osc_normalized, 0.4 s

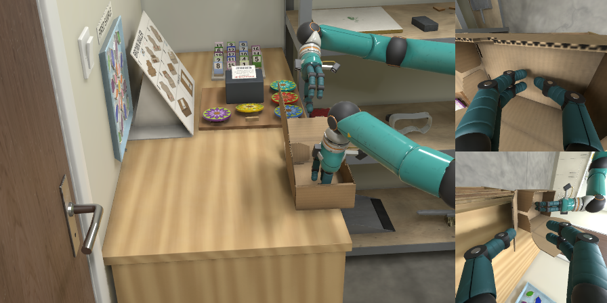R 590 -231 129, 7 85 -52, -13 52 84, 49, tips 0 -34 146, 12 32 146, -12 32 146. L 604 12 22, 14 -39 -91, 7 92 -38, 10, tips 0 13 144, 12 -15 147, -12 -14 146. Base. Camera 820 1253 801, 0 -88 -48, -100 2 -4

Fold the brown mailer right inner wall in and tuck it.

[0.003, -0.063, -0.102, -0.077, -0.010, -0.013, 0.22, 0.000, 0.008, -0.001, 0.000, 0.000, 0.000, 0.000, 0.000, 0.000, 0.000, 0.000, 0.000, 0.000, 0.000, 0.000, 0.36, 0.000, 0.006, 0.003, 0.000, 0.000, 0.000, 0.000, 0.000, 0.000, 0.000, 0.000, 0.000]
